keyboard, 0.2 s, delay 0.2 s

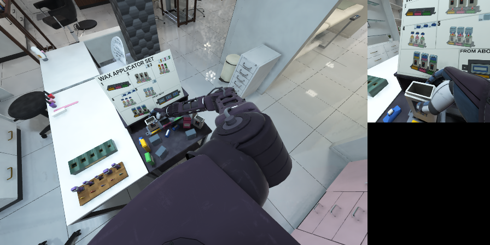R -196 658 384, -60 69 -40, -56 0 83, 34, tips 14 13 105, 19 60 105, 5 60 105, -8 35 48, -18 34 44. Base. Head -44 61. Camera 784, 0 88 48, 100 0 0

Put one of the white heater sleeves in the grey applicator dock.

> s1 x15 ring -1 1 0 little 0 1 0
